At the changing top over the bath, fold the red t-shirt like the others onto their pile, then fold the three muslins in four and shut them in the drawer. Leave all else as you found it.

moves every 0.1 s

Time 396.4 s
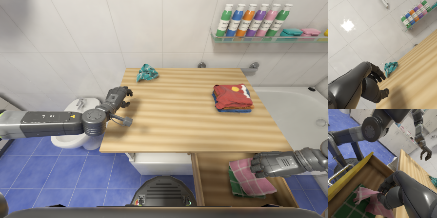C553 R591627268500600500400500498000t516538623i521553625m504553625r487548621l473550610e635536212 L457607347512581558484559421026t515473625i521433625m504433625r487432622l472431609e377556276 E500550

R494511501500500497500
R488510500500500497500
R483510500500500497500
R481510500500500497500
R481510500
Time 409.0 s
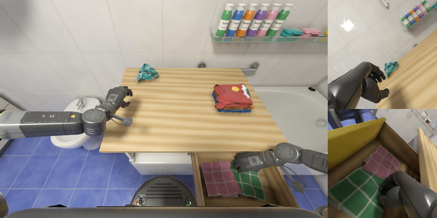C553 R597661278517599501401517499007t515536624i521558625m504558625r487558622l473561610e638554236 L457607347512581558484559421026t515473625i521433625m504433625r487432622l472431609e377556276 E500550

R502494500
R505487499
R506481499
R504477499500501501500
R500475498500501503500
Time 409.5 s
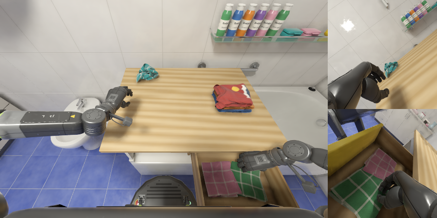C553 R599654278516599500401516500008t515536624i521559625m504559625r487558622l473561610e638549232 L457607347512581558484559421026t515473625i521433625m504433625r487432622l472431609e377556276 E500550

R499475497500502504500
R497475496500502505500
R495476496499503505500
R493475496499503505500
R491476496500503505500
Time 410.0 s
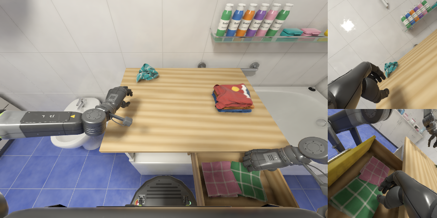C553 R597641275508600499400508505008t515536624i521559625m504559625r487558622l473561610e638543224 L457607347512581558484559421026t515473625i521433625m504433625r487432622l472431609e376556276 E500550

R489475495500502505500
R486476495500502505500
R483477495500502505500
R482478496500502505500
R482481496500502504500
